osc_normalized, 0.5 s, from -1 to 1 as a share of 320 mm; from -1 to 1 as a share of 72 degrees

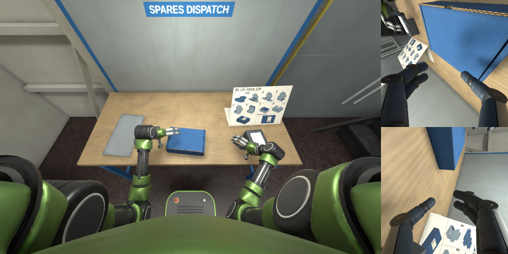R 466 -289 914, 63 68 -37, 15 36 92, 34, tips 0 -26 145, 12 25 147, -12 25 147. L 501 103 961, 39 -72 -57, 20 67 -71, 63, tips 0 41 145, 12 -40 146, -12 -39 147. Base. Head 0 58. Camera 102 0 1668, 53 0 -85, 0 -100 0

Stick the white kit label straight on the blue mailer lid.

[-0.215, -0.405, -0.063, 0.135, -0.110, -0.416, 0.46, 0.000, 0.000, 0.000, 0.000, 0.000, 0.000, 0.000, 0.000, 0.000, 0.096, -0.003, -0.044, 0.204, -0.332, -0.646, 0.00, 0.000, 0.000, 0.000, 0.000, 0.000, 0.000, 0.000, 0.000, 0.000, 0.000, 0.000, 0.000, 0.000, 0.000]
